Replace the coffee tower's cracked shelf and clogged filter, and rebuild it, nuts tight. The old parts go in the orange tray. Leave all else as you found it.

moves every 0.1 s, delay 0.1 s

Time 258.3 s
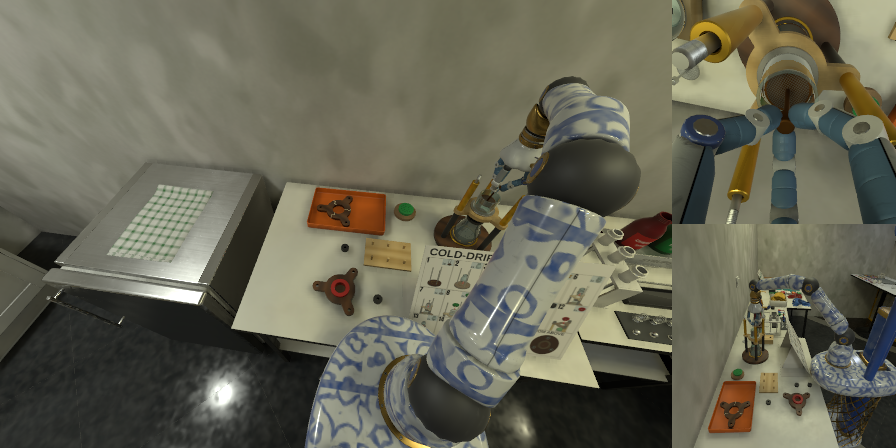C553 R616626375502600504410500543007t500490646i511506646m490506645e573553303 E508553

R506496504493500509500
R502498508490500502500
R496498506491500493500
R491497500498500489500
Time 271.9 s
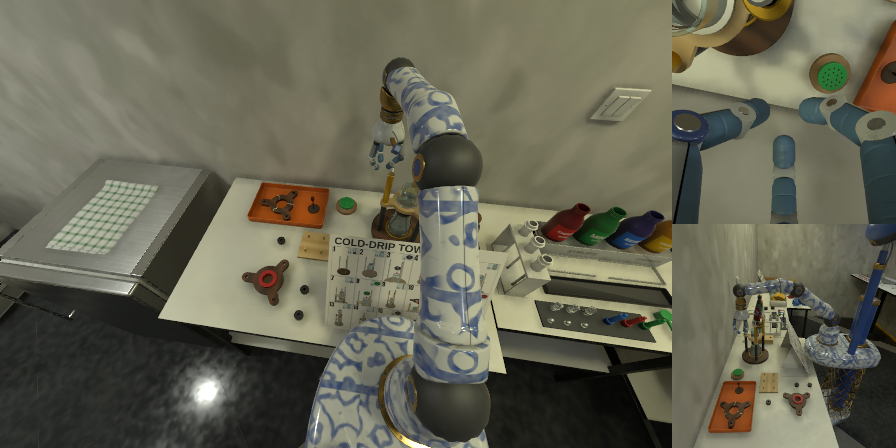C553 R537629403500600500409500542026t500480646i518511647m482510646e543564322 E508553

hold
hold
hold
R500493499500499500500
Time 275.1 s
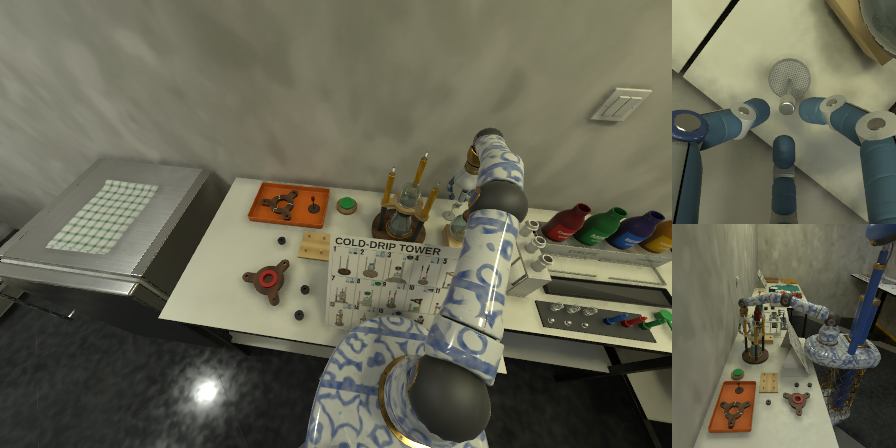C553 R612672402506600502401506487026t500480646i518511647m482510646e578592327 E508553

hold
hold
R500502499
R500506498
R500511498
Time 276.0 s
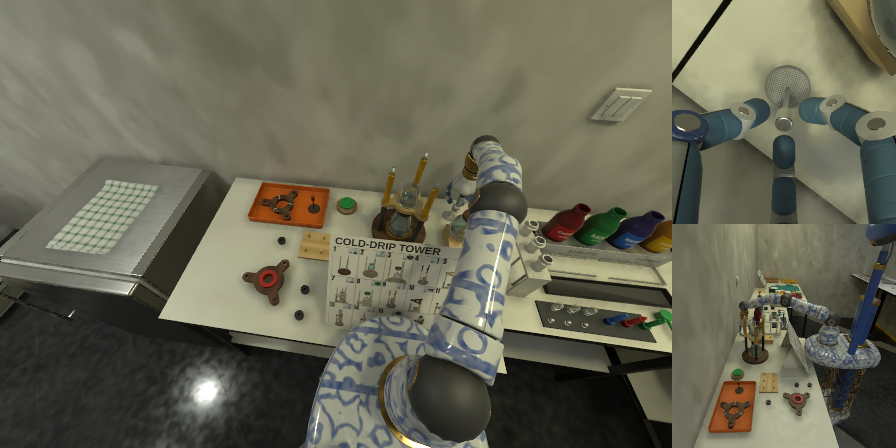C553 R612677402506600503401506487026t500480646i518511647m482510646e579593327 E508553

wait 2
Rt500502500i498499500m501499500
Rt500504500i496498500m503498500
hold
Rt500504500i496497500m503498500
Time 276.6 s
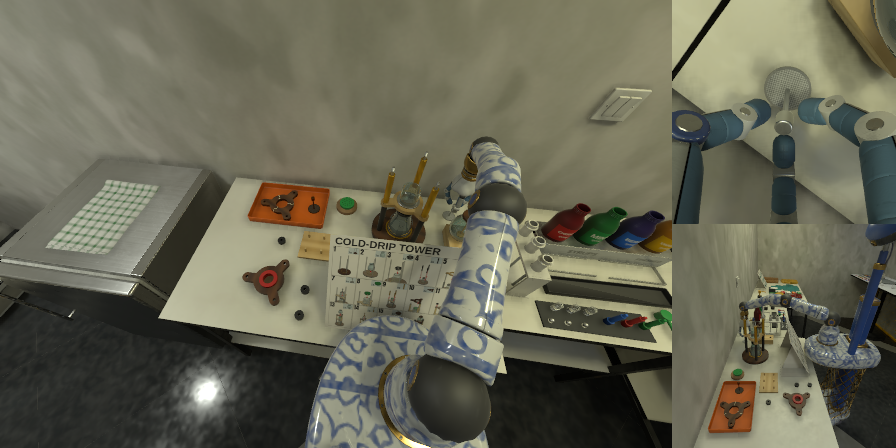C553 R612678402506600503401506487023t500481646i517510647m483510646e579594327 E508553

Rt500504500i496497500m503498500
Rt500504501i496497500m503498501
Rt500504501i495498500m504498501
Rt500504500i495498500m504498500
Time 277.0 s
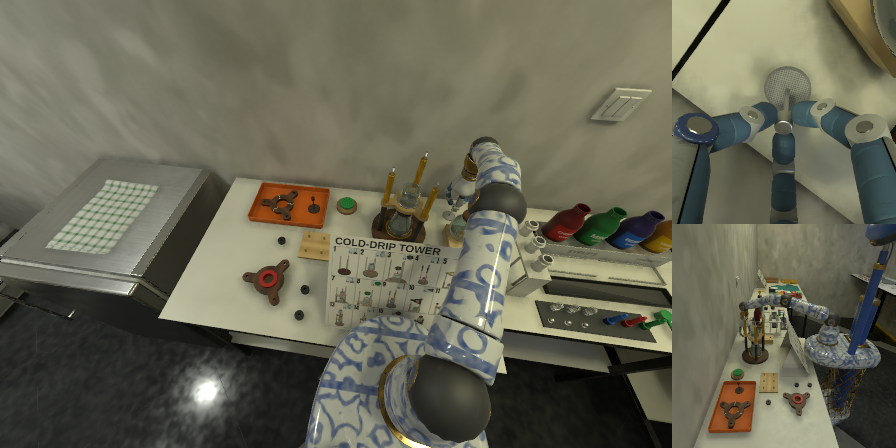C553 R612678402506600503401506487013t500486646i512507647m486508646e579594327 E508553

Rt500501499i499499499m502499499
Rt500509495i489493493m511494493
Rt500516490i480488485m520489486
Rt500522487i474485480m526485481
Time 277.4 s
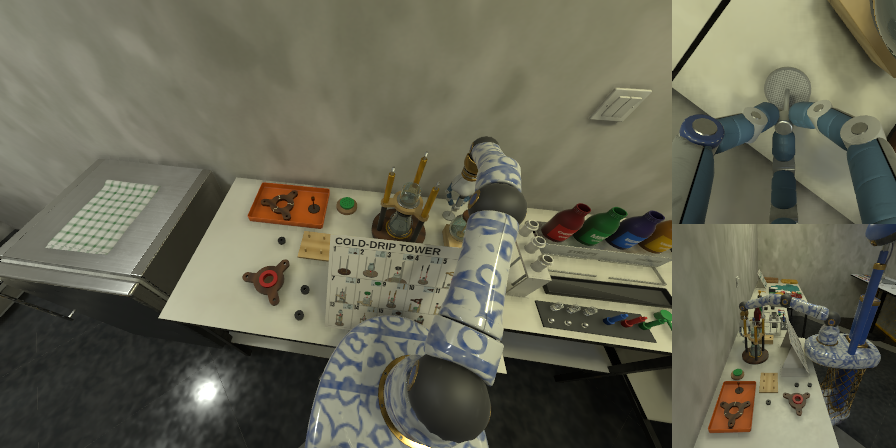C553 R612678402506600503401506487011t500487647i511506647m487507647e579594327 E508553

hold
Rt500520488
Rt500519489
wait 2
R500495500
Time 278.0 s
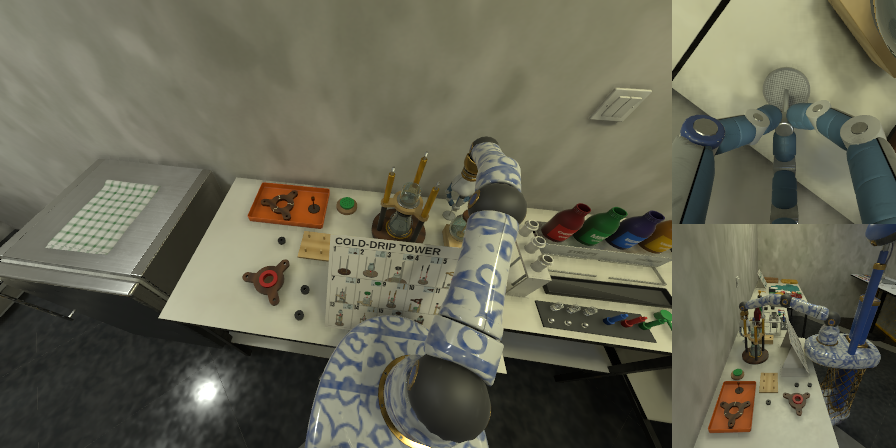C553 R612678402506600503401506487007t500489646i510505646m489507646e579594327 E508553

R499488500
R498477499500502500500
R496469498500503500500
R493459497500505500500
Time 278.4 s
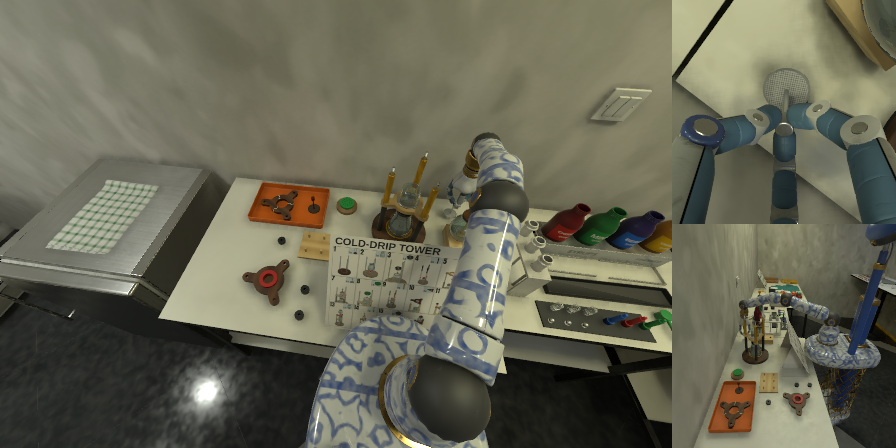C553 R612675402506600503401506487007t500489646i510505646m489507646e578591327 E508553

R488452496500507500500
R484449494500507501500
R482450494500507501500i474487481m524484482
R481451493500507500500
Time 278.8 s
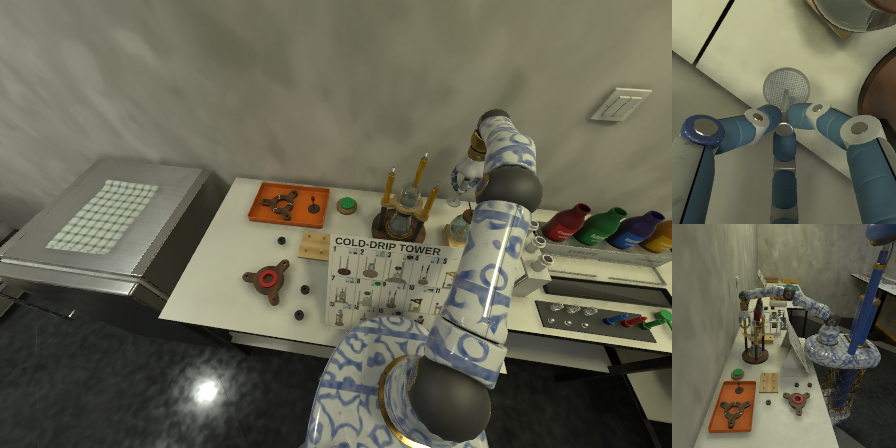C553 R607654400506600503400506497007t500489646i510505646m489507646e575578323 E508553

R480451492500507500500
R478452492499507501500
R477453492499507501500
R476454492499507500500
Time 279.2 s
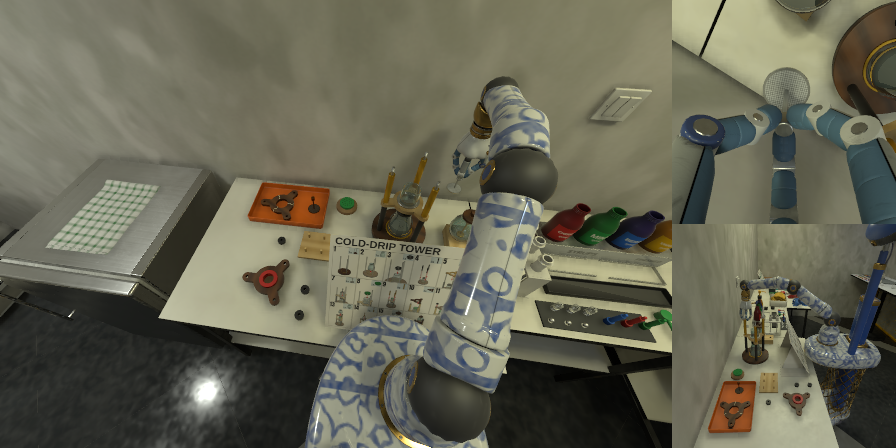C553 R599634398506600503400506507007t500489646i510505646m489506646e569567319 E508553

R475454491499507500500
R474454490499507500500
R473455490500507501500
R471457489500507501500
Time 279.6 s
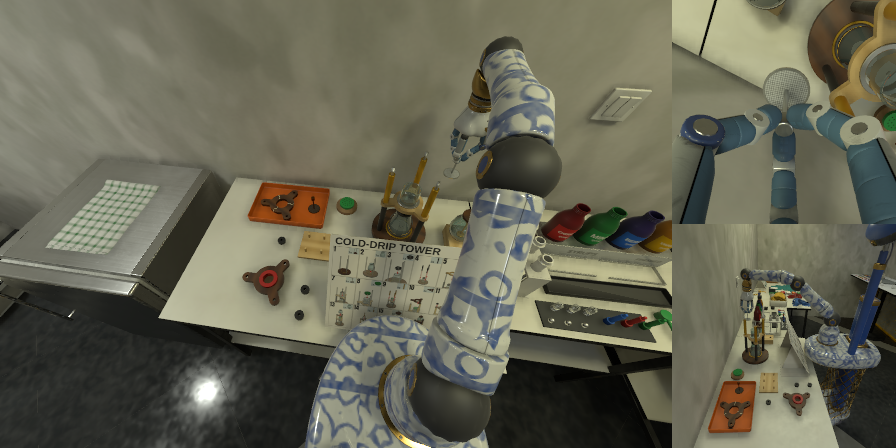C553 R590617394506600501401506516007t500489646i510505646m489506646e563559314 E508553

R469459489499507500500
R468464488499507500500
R467470488499506500500
R470481488499505501500
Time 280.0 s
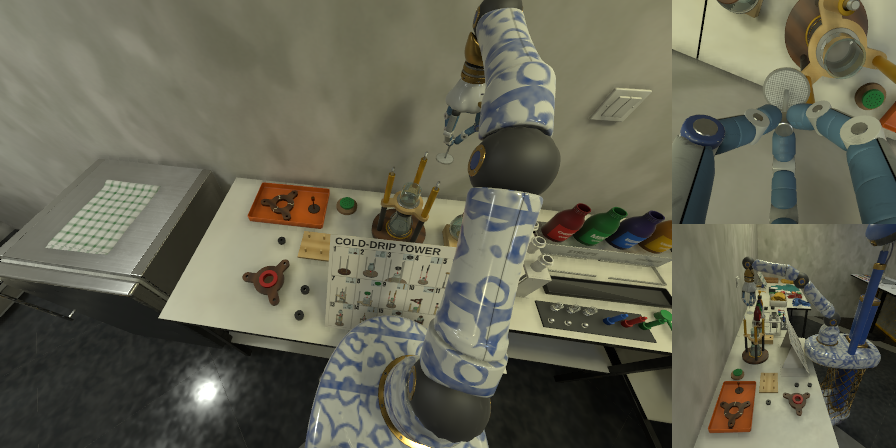C553 R575597389507600501404506528007t500489646i510505646m489506646e557553311 E508553

R474493491499504501500
R479506493500504500500
R482518494500504500500
R486531494500505500500
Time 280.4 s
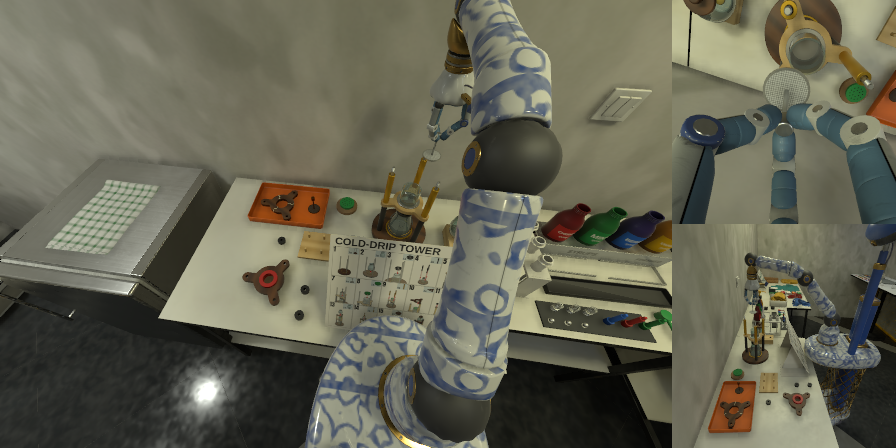C553 R564593385507600500406506534007t500489646i510505646m489506646e551548306 E508553

R490541496499506500500
R494543498499505500500
R498540500500504501500
R500529500
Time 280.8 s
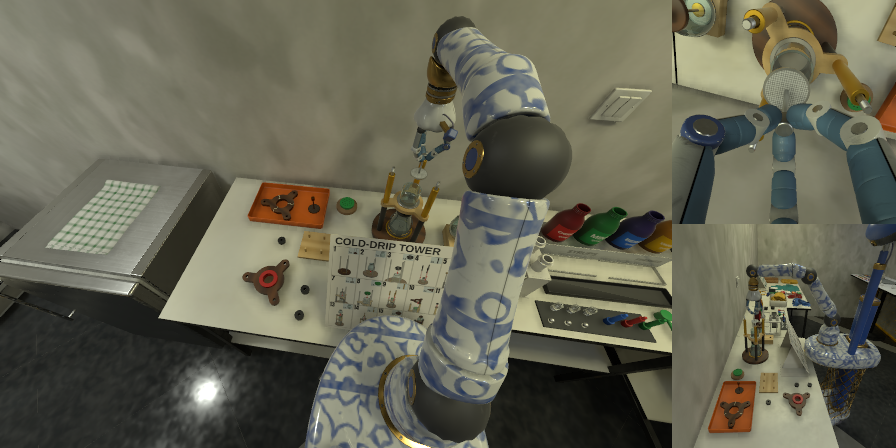C553 R559609384507600498409507541007t500489646i510505646m489506646e550546303 E508553

R500518499
R500508500
R500502500
hold
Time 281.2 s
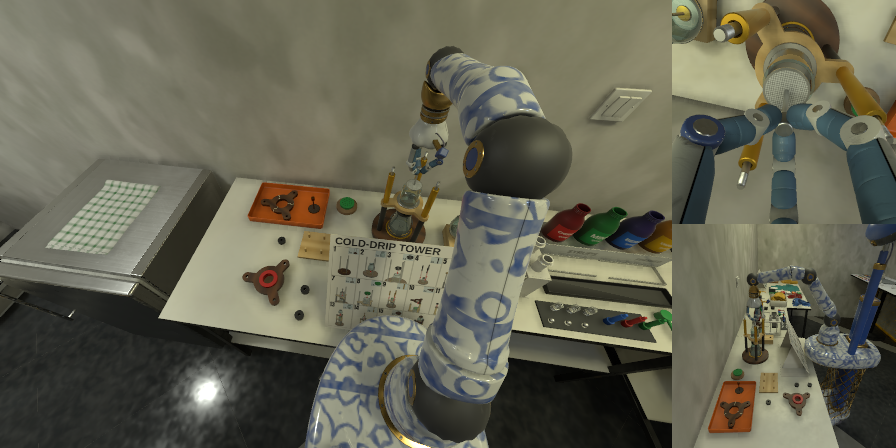C553 R559618384506600499410506543007t500489646i510505646m489506646e550546303 E508553

hold
hold
R499501501500500499500
R498502501
R498504501
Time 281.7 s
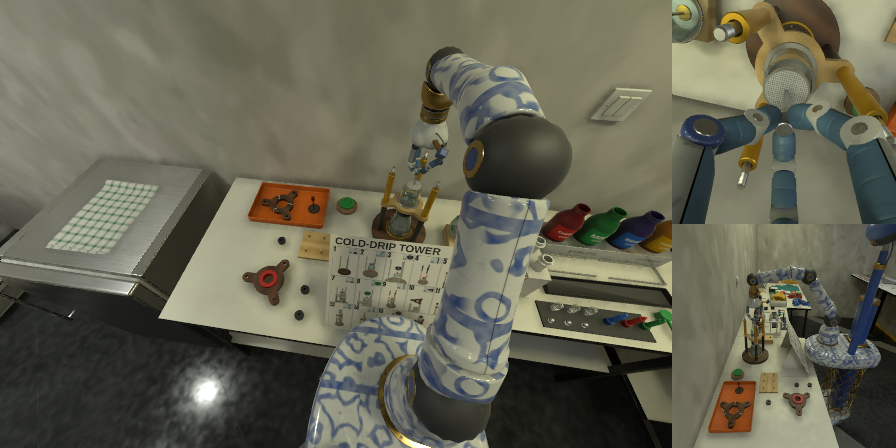C553 R559618384506600499410506543007t500489646i510505646m489506646e550546303 E508553

R500505500
R500505500
R500505500
R500504500
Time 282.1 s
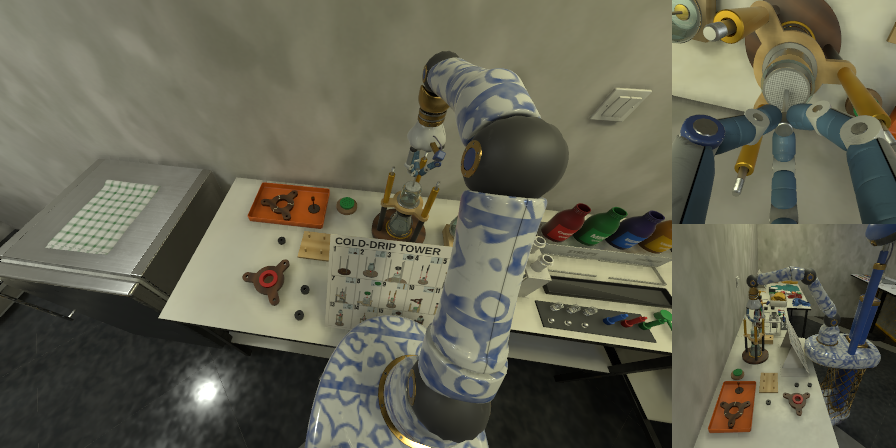C553 R559620384507600499410507543007t500489646i510505646m489506646e549546304 E508553

R500504500
R500504499
R500506500
R501507500
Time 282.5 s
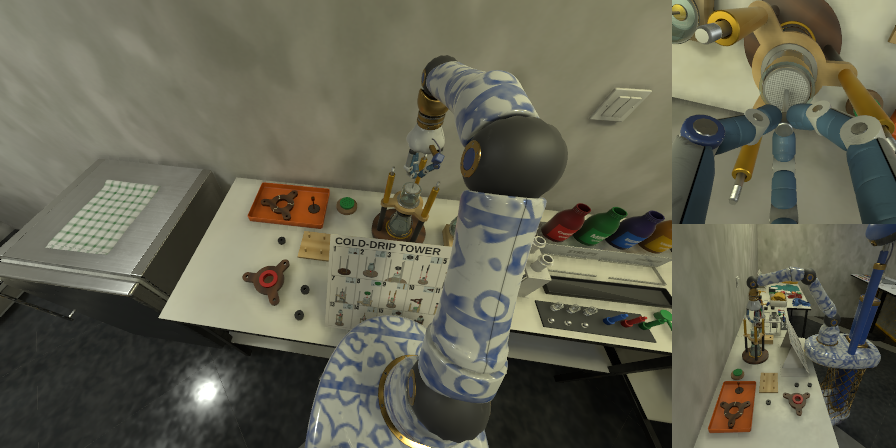C553 R559622384507600499410507543007t500489646i510505646m489506646e550546304 E508553

R501507500
R500506500
R500506500
R500507500
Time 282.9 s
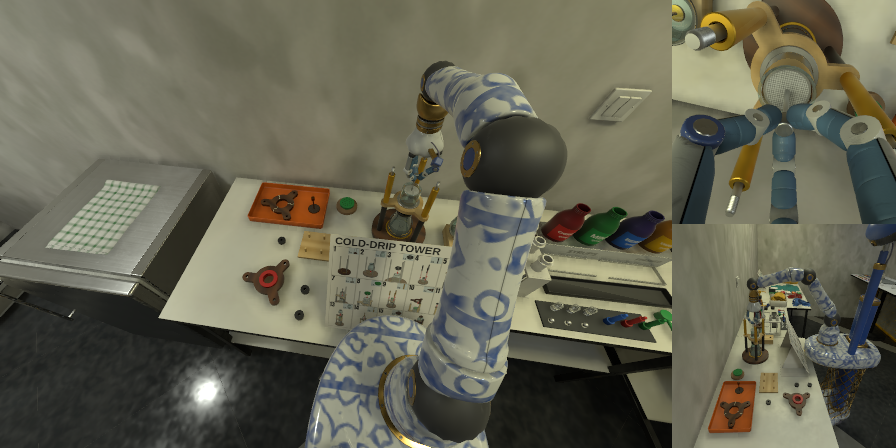C553 R559624384507600499410507543007t500489646i510505646m489506646e550547304 E508553

R500507500
R500507500
R500507501
R501506501
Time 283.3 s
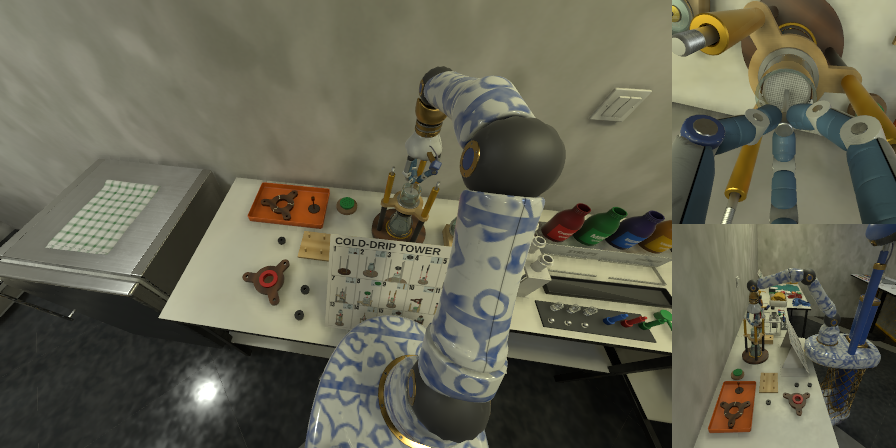C553 R559627384507600499410507543007t500489646i510505646m489506646e550547304 E508553

R501506500
R500507500
R500507500
R500507500
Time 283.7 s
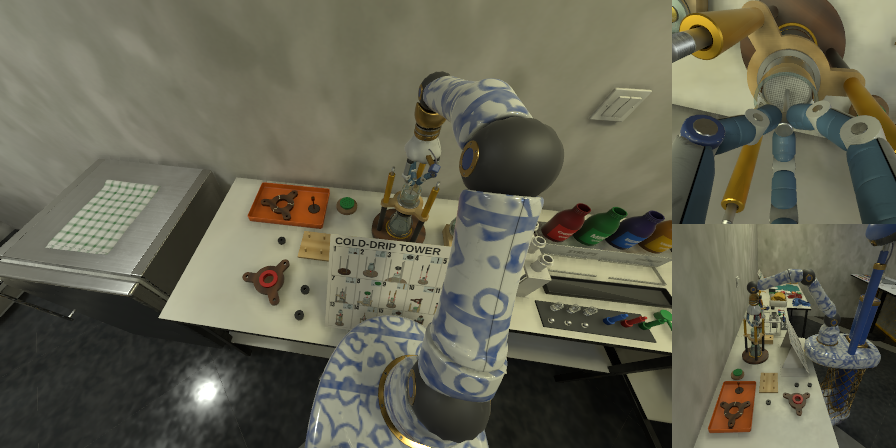C553 R559629384507600499410507543007t500489646i510505646m489506646e550547305 E508553

R500506500
R500506500
R500506500
R500507500
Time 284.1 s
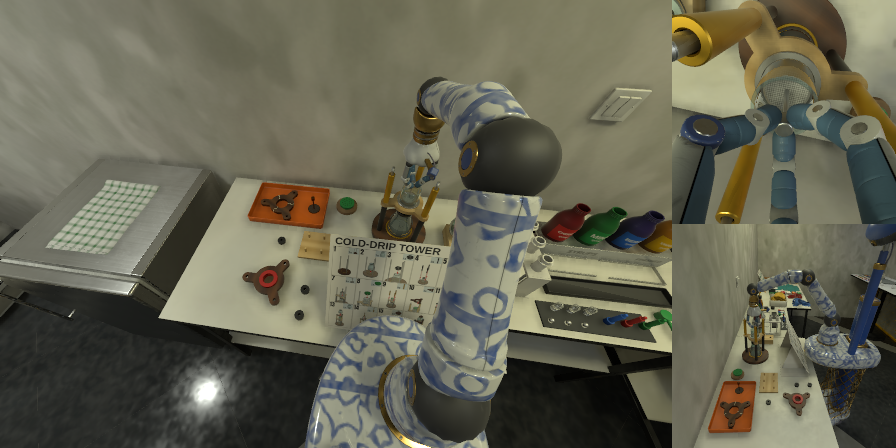C553 R559631384507600499410507543007t500489646i510505646m489506646e550548306 E508553

R500507501
R500506501
R501505500
R501504500
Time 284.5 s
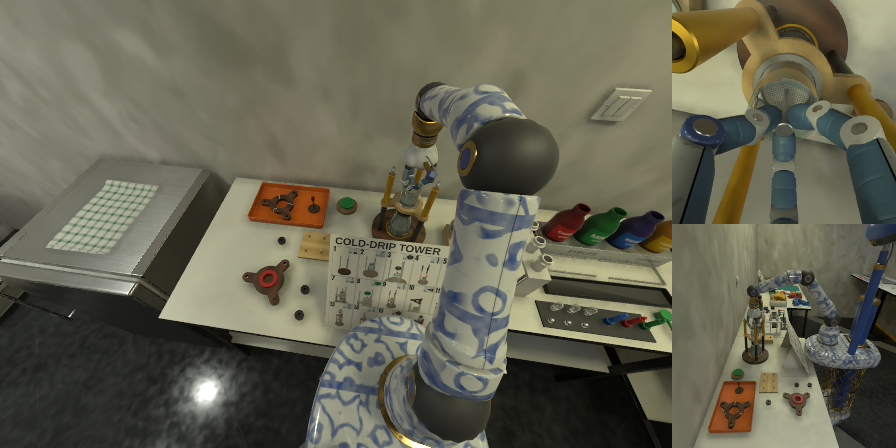C553 R559634384507600499410507543007t500489646i510505646m489506646e550548306 E508553

hold
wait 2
R500500500t500515492i480490487m519487487
R501499501t500505497i493497496m507495496
R501498501t500499500i501500500m499500500
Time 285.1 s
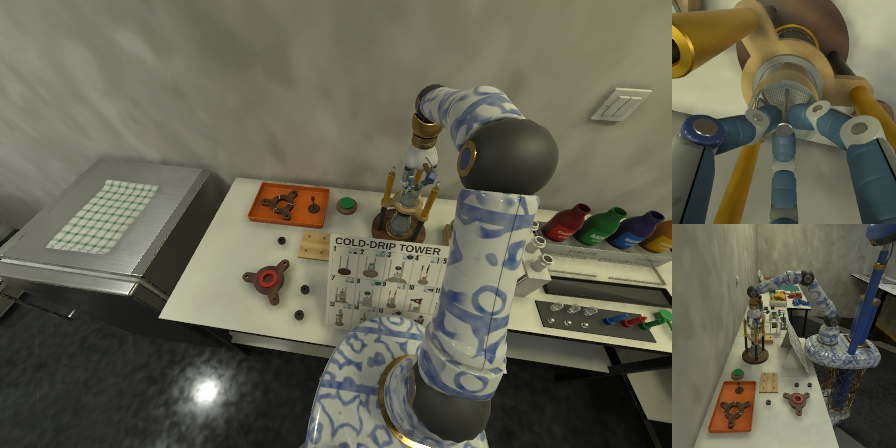C553 R559635384507600499410507543007t500489646i510505646m489506646e550549306 E508553

R500498500t500499500i501501500m499501500
R500495499t500499500i501501500m499501500
R500492500t500498499i501501499m499501499
R500490500501500502500i502501499m499501499
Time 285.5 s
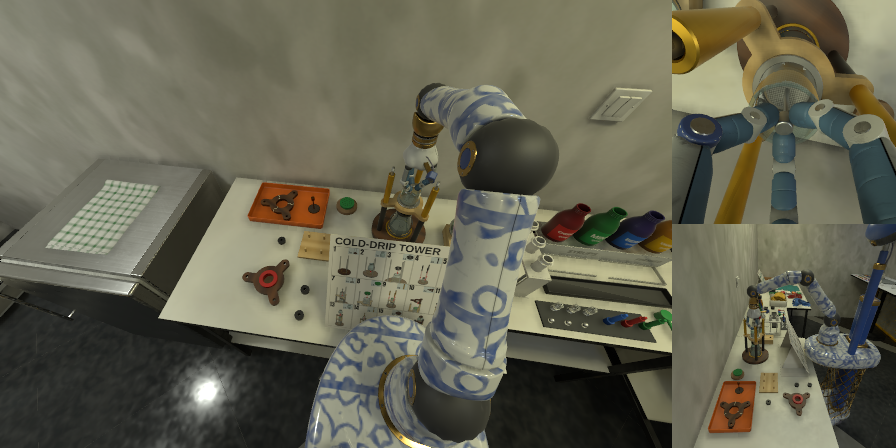C553 R559634384507600499410507543012t500487646i512506646m487508647e550548306 E508553

R500490500501500503500t500498500
R501492500501500504500t500498501i502501501
R500495500501500504500t500498501i502501501m499500501
R500497500
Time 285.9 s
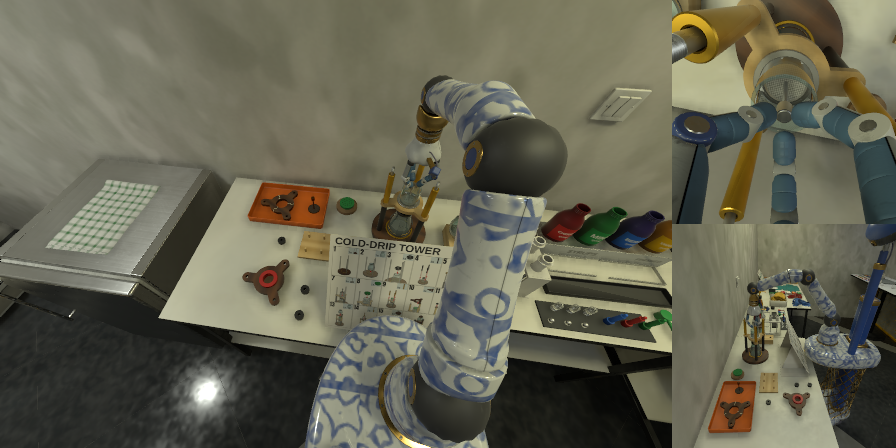C553 R559630384503600500410503543015t500485646i513508646m486509646e551547305 E508553

R500499500500500501500t500498500
R500500500t500499500
Rt500503500i498499500m502499500
Rt500504500i496498500m505498500
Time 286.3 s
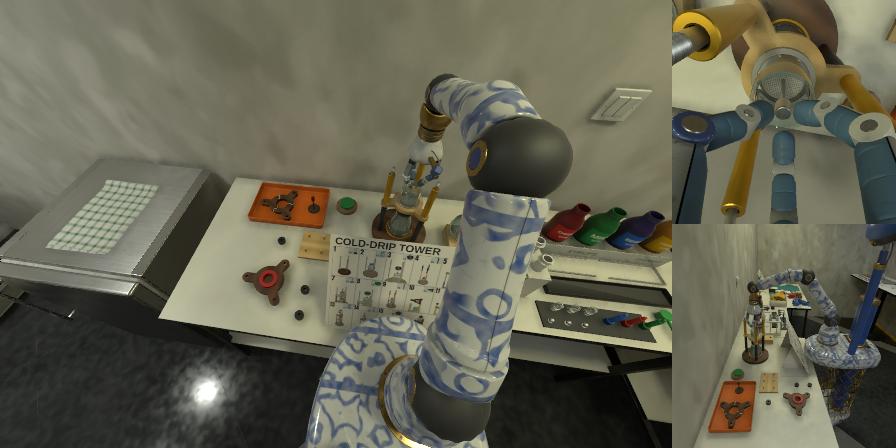C553 R559630384501600500410500543018t500483646i515508646m485509647e552547304 E508553

Rt500504500
Rt500505500i496498500m505497500
Ri496498500m505497500
Rt500504500i496498500m505497500
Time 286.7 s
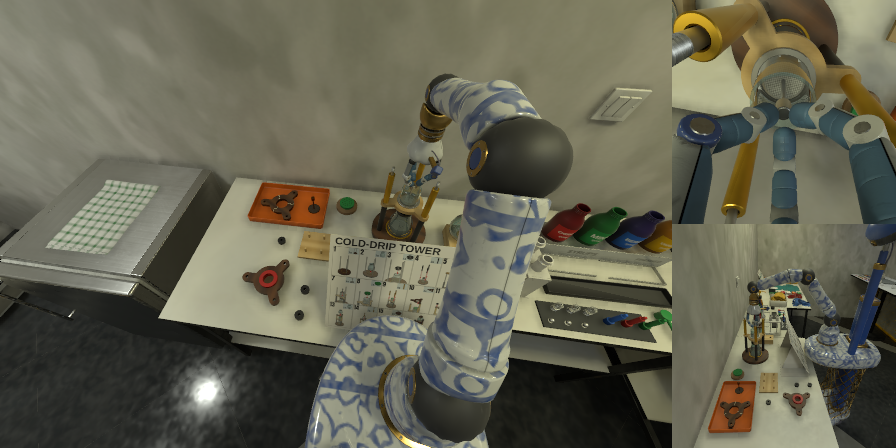C553 R559630384501600500410500543009t500488646i511506646m489507647e552547304 E508553

Rt500505500i496498500m505497500
Ri496497500m505497499
Rt500505500i496497500
R500502500t500504498i494497497m507496496
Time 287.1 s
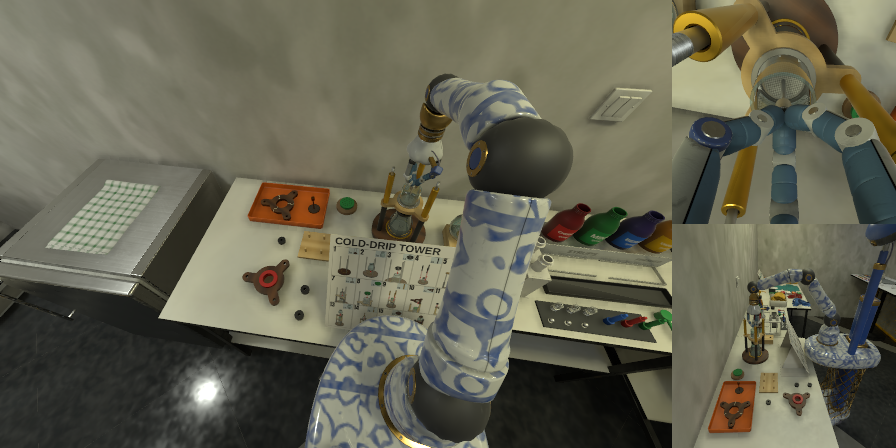C553 R559630384501600500410500543001t500492647i508505647m493504648e552547304 E508553

R500505500t500505497i494497496m507495496
R500507500t500505497i494496496
R500507500
R501507500t500505498m507496496
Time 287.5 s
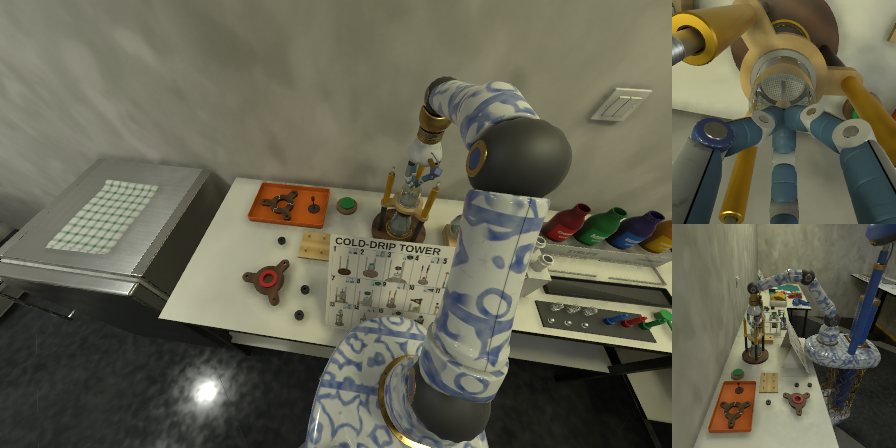C553 R559631384501600500410501543000t500493647i507504647m494504647e552548305 E508553

R501507500t500508496i489494494m512493493
R500507500t500509496m513492493
R500507500t500510495i487493493m514492492
R500508500t500511495i486492492m515491491
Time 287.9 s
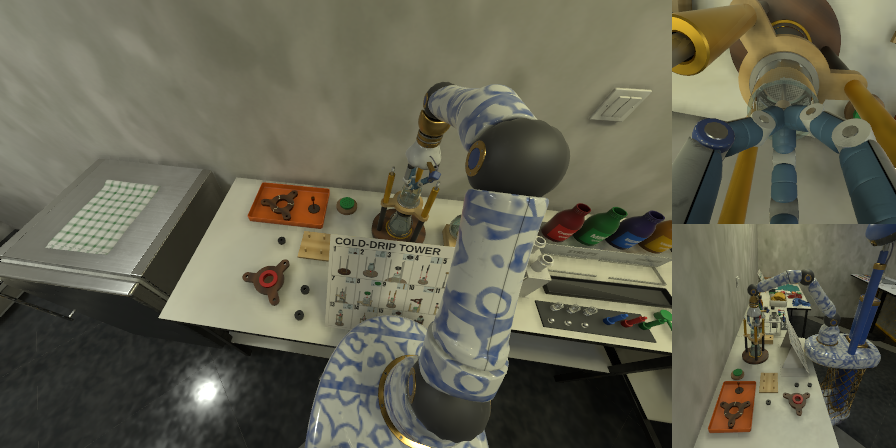C553 R559634384501600500410500543000t500493647i507504647m494504647e552548306 E508553

R500508500t500512494i485492491m516491490
R500507500t500512493i484491490m517490489
R500507500t500513493i483491489m518489488
Rt500514492i482490488m519489487
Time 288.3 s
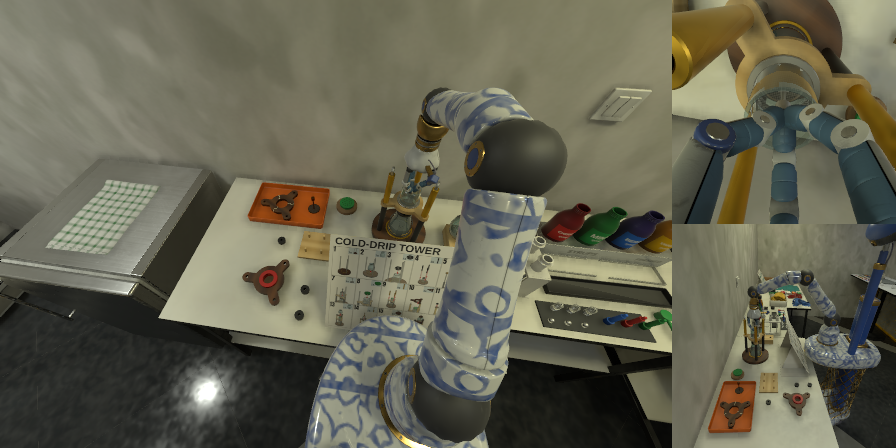C553 R559637384501600500410500543000t500493647i507504647m494504648e552549306 E508553

Rt500515492i481489487m520488486
Rt500516491i480489486m521488485
Rt500516490i479488485m522487484
hold
R500501500t500511493i485492489m516491488
R500499501500499500500t500500497i496498495m503498495
R500498501t500493500i505503499m494503499
Rt500493500i506504500m493504500
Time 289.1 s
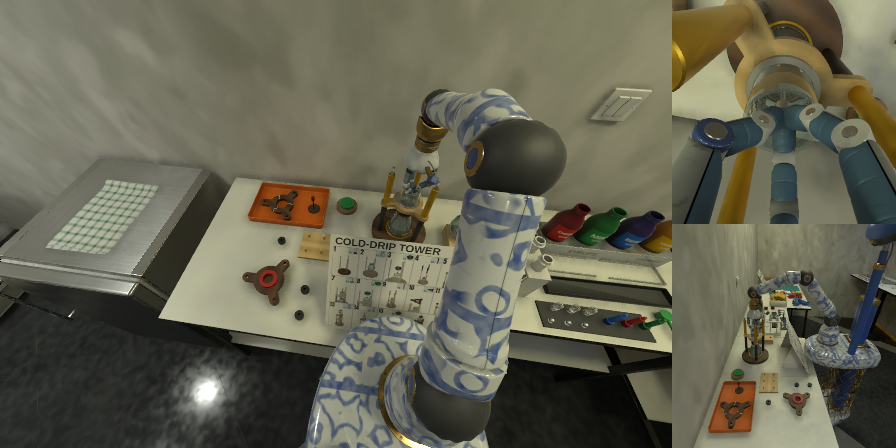C553 R559637384501600500409500542000t500493646i507503647m494503647e552549306 E508553

hold
hold
Ri503502501m497502501
R500500500i503502501m496502501
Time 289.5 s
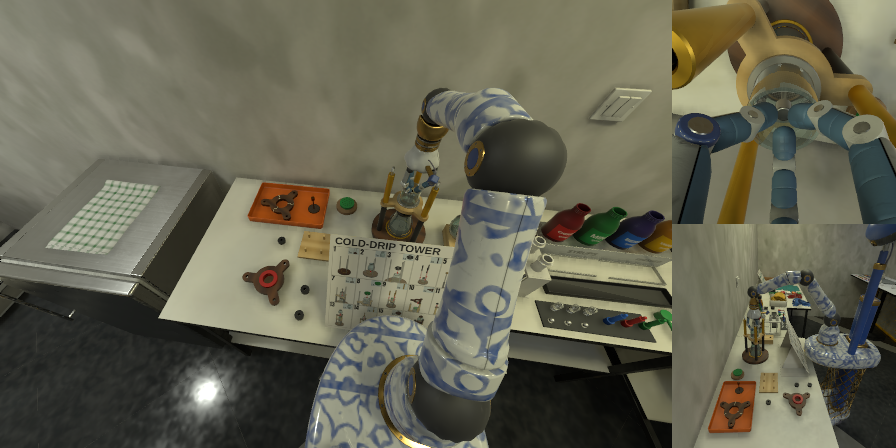C553 R559637384501600501409500542009t500486646i511506646m490506646e552549306 E508553

R500495500
R500489500i503502501m496502501
R500481500
R500475500i499500500m501500500
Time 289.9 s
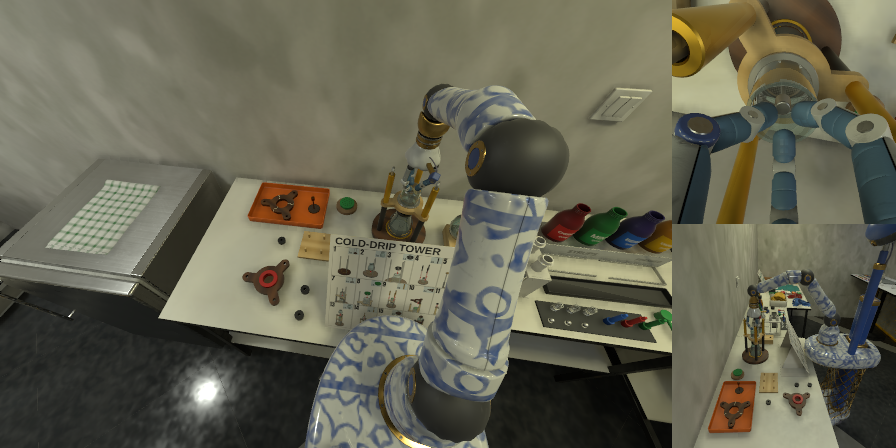C553 R559635384501600500409500542014t500486646i513508647m487508647e552548306 E508553

R500469499m501499500
R500465499i499499500
R500462499
R499462500t500497500i503501500m498501500
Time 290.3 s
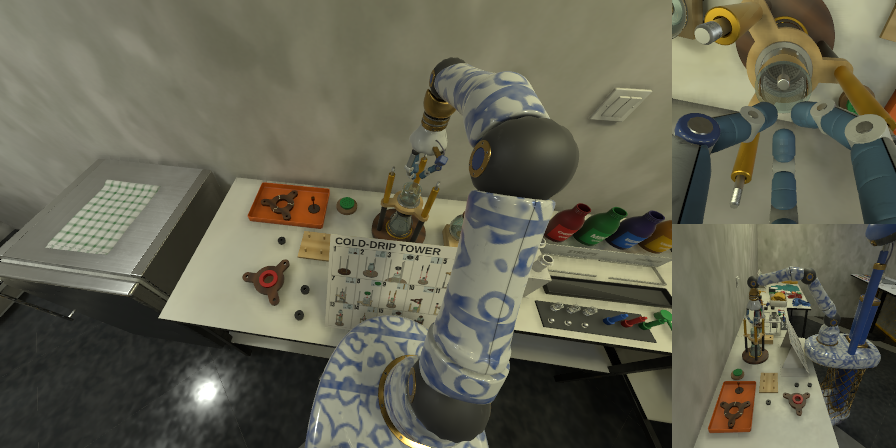C553 R559620384501600501409500542013t500486646i513507647m487507647e552546303 E508553

R497461502t500491500i507504500m493504500
R495463503t500486500i512507500m488507500
R492472505t500483500i515509500m485509500
R488483508t500482500i516510500m484510500
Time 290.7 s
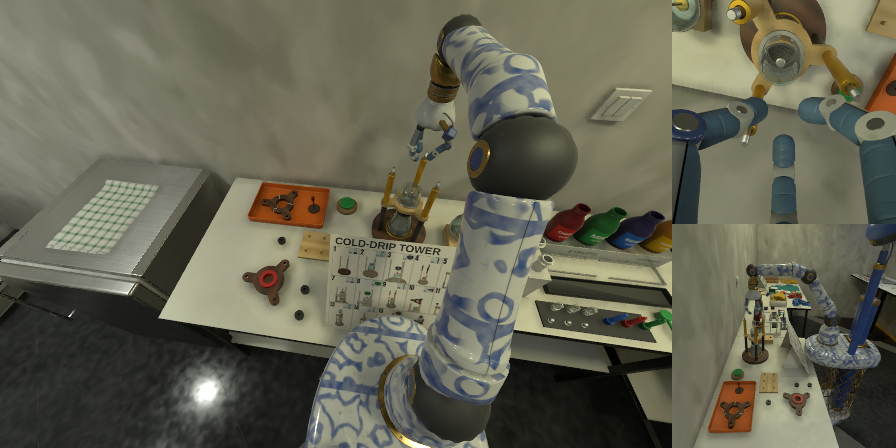C553 R558606385501600501409500542026t500478646i518510647m482510647e551546303 E508553

R483495511t500486500i514508500m486508500
R478506514t500491500
R474519517
R470530519
